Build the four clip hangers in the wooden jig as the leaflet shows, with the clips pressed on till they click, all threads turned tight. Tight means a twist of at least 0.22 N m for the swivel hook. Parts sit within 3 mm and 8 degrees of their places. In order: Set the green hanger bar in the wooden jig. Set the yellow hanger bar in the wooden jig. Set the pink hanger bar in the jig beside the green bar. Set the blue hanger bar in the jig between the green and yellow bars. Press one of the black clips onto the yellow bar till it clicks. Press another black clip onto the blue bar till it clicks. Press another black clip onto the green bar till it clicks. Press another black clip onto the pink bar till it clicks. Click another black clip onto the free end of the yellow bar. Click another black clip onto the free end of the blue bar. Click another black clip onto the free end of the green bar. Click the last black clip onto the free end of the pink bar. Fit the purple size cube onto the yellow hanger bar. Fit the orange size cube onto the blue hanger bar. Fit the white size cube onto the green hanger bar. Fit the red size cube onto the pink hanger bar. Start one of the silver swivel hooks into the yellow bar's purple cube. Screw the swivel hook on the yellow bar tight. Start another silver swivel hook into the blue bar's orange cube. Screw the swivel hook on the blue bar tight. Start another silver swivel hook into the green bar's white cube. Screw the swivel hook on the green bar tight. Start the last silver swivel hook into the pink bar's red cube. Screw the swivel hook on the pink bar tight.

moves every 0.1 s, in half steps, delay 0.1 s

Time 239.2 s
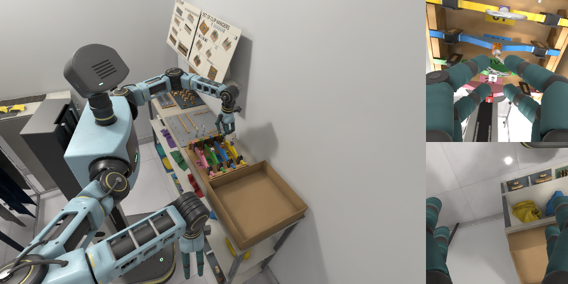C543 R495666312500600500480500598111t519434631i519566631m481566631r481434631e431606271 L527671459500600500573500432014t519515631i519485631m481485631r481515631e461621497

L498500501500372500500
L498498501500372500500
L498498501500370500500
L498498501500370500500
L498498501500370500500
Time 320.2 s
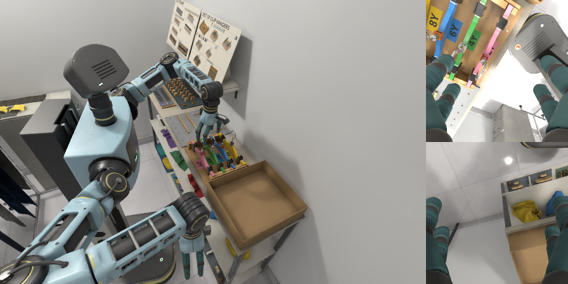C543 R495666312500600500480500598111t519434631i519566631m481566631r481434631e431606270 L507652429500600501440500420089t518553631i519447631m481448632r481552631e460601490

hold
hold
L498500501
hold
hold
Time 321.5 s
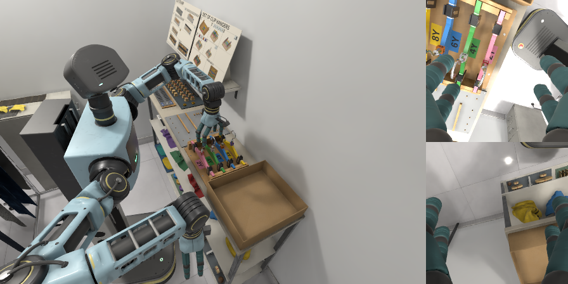C543 R495666312500600500480500598111t519434631i519566631m481566631r481434631e431606271 L508651426500600500432500426089t518553631i519447631m481448632r481552631e462601487

done
